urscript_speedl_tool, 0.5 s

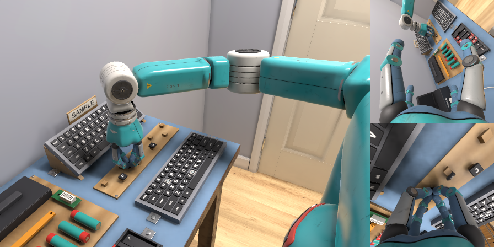R -129 481 517, 0 100 -1, 88 -1 -48, 4, tips 0 -9 121, 10 0 122, 0 9 121, -9 0 122. L -213 240 128, 12 53 84, 89 31 -33, 126, tips 0 73 123, 73 0 123, 0 -73 123, -73 0 123. Base. Camera 501, 1 58 82, 100 -2 0

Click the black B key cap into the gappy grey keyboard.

speedl(in_tool([0.000, 0.000, -0.032, 0.00, 0.00, 0.00]), a=5) # right
rq_move(255) # right
set_thumb([0.000, 0.000, 0.000]) # right
set_index([0.000, 0.000, 0.000]) # right
set_middle([0.000, 0.000, 0.000]) # right
set_ring([0.000, 0.000, 0.000]) # right
speedl(in_tool([0.000, 0.000, 0.000, 0.00, 0.00, 0.00]), a=5) # left
rq_move(0) # left
set_thumb([0.000, 0.000, 0.000]) # left
set_index([0.000, 0.000, 0.000]) # left
set_middle([0.000, 0.000, 0.000]) # left
set_ring([0.000, 0.000, 0.000]) # left
set_base([0.000, 0.000, 0.000])
